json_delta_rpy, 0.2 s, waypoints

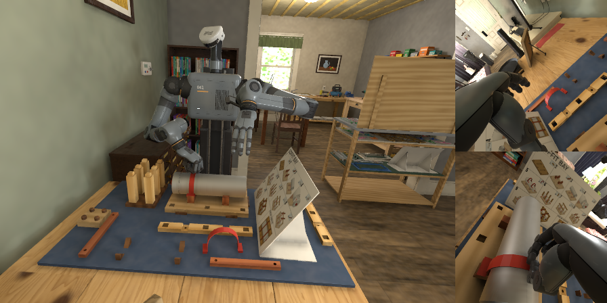R 416 -42 866, -1 0 -100, 22 97 0, 0, tips 15 42 105, 24 47 107, 6 44 66, -13 41 59. L 540 160 1056, -1 1 -100, -99 10 1, 96, tips 16 23 117, 30 -116 117, 6 -117 119, -19 -117 115. Base. Camera 1332 159 1322, -94 -5 -34, -7 100 5

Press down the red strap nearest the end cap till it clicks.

{"right": {"position": {"x": 0.1, "y": 0.0, "z": 11.9}, "thumb": {"thumb_x": 5.0, "thumb_y": 12.0, "thumb_z": -6.0}, "index": {"index_x": -1.0, "index_y": -10.0, "index_z": -7.0}, "middle": {"middle_x": 0.0, "middle_y": 1.0, "middle_z": -2.0}, "ring": {"ring_x": 0.1, "ring_y": 0.6, "ring_z": -0.9}}, "left": {"position": {"x": 0.1, "y": -0.3, "z": 0.5}, "thumb": {"thumb_x": 0.2, "thumb_y": 0.7, "thumb_z": -0.1}, "index": {"index_x": 0.0, "index_y": -0.5, "index_z": -0.8}, "ring": {"ring_x": -0.3, "ring_y": -0.2, "ring_z": -0.3}}, "base": {"forward": 0.1, "left": 0.0, "turn_left": 0.0}}
